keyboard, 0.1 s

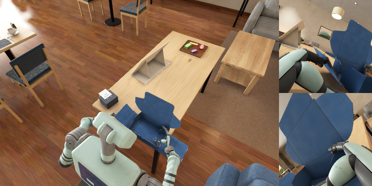R 127 1109 575, -82 0 57, 57 -10 82, 81, tips 23 -18 98, 18 101 97, 6 103 97. L -200 1124 686, 89 26 -37, -44 30 -85, 75, tips 12 5 105, 17 -82 106, 4 -83 106. Base. Camera 1195, 0 76 65, 100 1 0

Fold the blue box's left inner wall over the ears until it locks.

-
